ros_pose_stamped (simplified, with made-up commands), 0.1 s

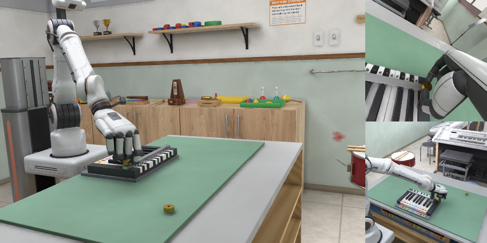R 551 -257 57, 6 -1 -100, 94 -35 6, 8, tips 24 46 154, 25 87 156, 9 64 89, -15 61 79, -31 60 72. Base. Camera 1200 -1173 387, -43 89 -17, 90 43 -4
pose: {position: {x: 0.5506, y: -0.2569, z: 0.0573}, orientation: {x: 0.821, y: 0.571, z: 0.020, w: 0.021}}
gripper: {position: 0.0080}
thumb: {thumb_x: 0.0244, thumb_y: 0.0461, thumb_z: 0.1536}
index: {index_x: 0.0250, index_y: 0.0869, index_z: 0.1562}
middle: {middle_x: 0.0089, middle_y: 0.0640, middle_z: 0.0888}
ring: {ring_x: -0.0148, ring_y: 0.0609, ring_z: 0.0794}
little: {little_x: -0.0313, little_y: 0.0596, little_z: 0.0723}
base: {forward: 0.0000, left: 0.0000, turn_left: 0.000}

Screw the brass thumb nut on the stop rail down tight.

pose: {position: {x: 0.5495, y: -0.2573, z: 0.0585}, orientation: {x: 0.847, y: 0.531, z: 0.016, w: 0.025}}
gripper: {position: 0.0000}
thumb: {thumb_x: 0.0273, thumb_y: 0.0619, thumb_z: 0.1468}
index: {index_x: 0.0279, index_y: 0.0706, index_z: 0.1481}
middle: {middle_x: 0.0090, middle_y: 0.0640, middle_z: 0.0887}
ring: {ring_x: -0.0151, ring_y: 0.0614, ring_z: 0.0791}
little: {little_x: -0.0306, little_y: 0.0596, little_z: 0.0723}
base: {forward: 0.0001, left: 0.0000, turn_left: 0.000}
